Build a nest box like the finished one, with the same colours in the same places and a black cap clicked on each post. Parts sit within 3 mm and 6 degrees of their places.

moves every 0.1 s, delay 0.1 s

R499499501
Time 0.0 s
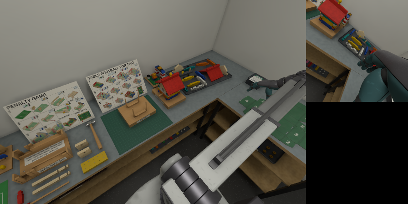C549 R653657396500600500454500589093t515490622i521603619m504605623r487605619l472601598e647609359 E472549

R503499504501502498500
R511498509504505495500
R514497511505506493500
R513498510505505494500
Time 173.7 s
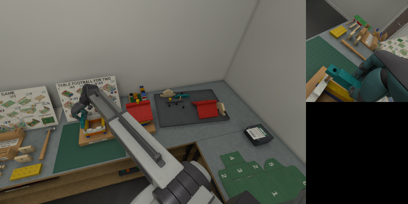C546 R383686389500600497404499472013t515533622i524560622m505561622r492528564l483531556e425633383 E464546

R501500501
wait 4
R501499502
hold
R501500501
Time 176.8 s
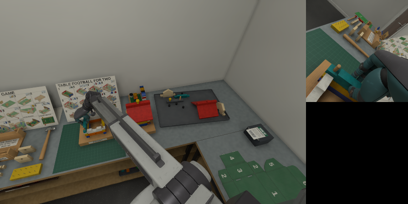C546 R383697389497600500404497472013t515533622i523560622m505561622r492528564l483531556e426643381 E464546

R500501501t501505498i500498499m500498499r500500499
Rt500499500i500501500m500501500r499500500
Rr499500500
Ri500501500m500501500r500500499
Rt500499500i500501500m500501500r501500500
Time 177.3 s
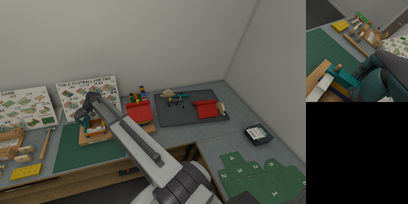C546 R383698389497600500404497472016t515531622i524562623m505562622r491528565l483531557e426644381 E464546

Rt500497500i500503500m500503500
Rt500495500i500506500m500505500r500500503l500499504
Rt500496500r499501505l500500504
Rt500499500r499501505l500500509
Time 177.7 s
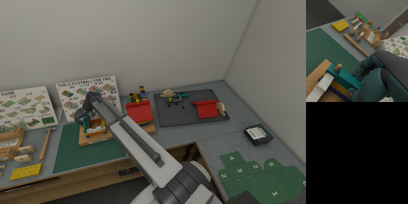C546 R383698389497600500404497472024t515527622i524566623m506566622r492528567l483531558e426644381 E464546

Rm501501500l500500505
Rr500501503l500500506
Rr500501503l500500505
Rr500501503
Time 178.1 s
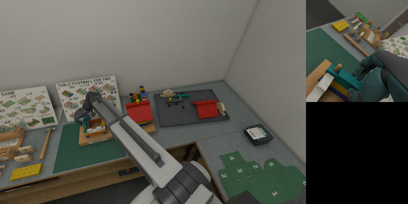C546 R383698389497600500404497472026t515527622i524568623m506568622r492530573l482530565e426644381 E464546

Rr500501503
R501499501t500498500i500503500m500503500r500501503l500501502
R501494501t500497500
R501486500m500503500l500501502
R501475501l500501502
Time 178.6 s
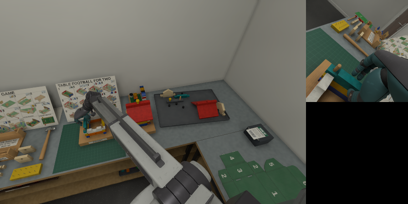C546 R383697389497600500404497472030t514525622i524570623m507570623r492531577l482531569e426643381 E464546

R503466502500501500500
R512467506500504500500l500501501
R523471511500508500500
R536478518500512500500
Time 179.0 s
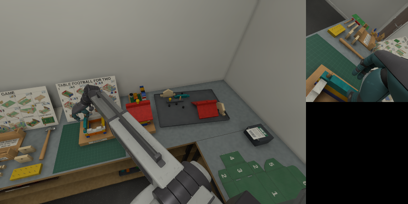C546 R385684390497600501403498475032t514524622i524571623m507571623r492532578l482532570e428632381 E464546

R545484522500514500500
R548490525500515499500
R549495526500514499500
R549498526500513500500
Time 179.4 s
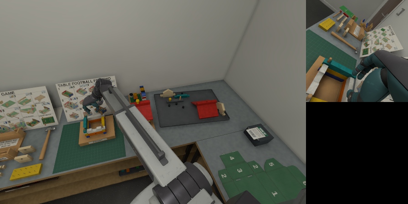C546 R403676399498600501400498495032t514524622i524571623m507571623r492532578l482532570e446625383 E464546

R549499526500513500500
R549501526500513499500
R549502526500513499500
R549503526500513499500
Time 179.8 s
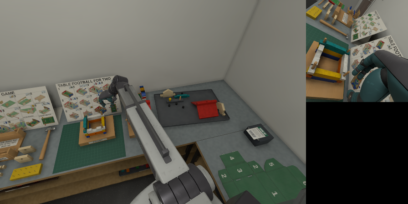C546 R425675410497600502401497516032t514524622i524571623m507571623r492532578l482532570e465625386 E464546

R548504526500512499500
R548505526500512499500
R548505526500512499500
R548506527500512499500
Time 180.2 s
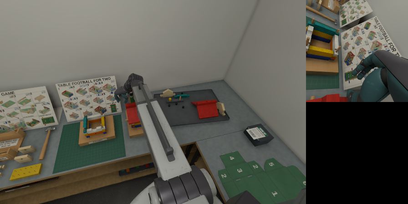C546 R446677421498600502406498534032t514524622i524571623m507571623r492532578l482532570e482626391 E464546

R548506527500512499500
R548506526500512499500
R547507526500511499500
R547507527500511499500
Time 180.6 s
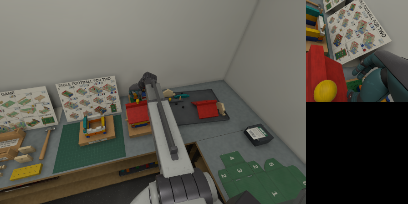C546 R468679433499600501414498551032t514524622i524571623m507571623r492532578l482532570e498628397 E464546

R547507527500512499500
R547508526501512499500
R547509526500512499500
R547509527500512500500
